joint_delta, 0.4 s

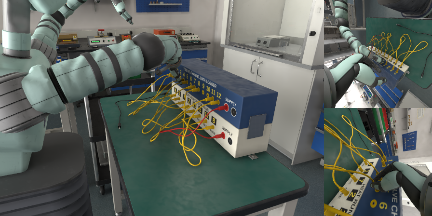R joints 118 18 -95 60 -91 38 151, 625 169 160, 49 -2 -87, 14 99 5, 0, tips 15 32 105, 15 46 105, 6 38 53. L joints 149 102 -97 102 -90 99 74, 461 350 403, 64 28 -71, 0 93 37, 8, tips 13 -25 105, 13 -54 105, 5 -36 63. Torso joints 177. Base. Camera 218 -733 458, 31 87 -39, 94 -34 -1

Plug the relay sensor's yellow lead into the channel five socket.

R507508491523483491534500t499514495i501489496m500500500 L500500500500500501500501t500499500i500500500m500500500
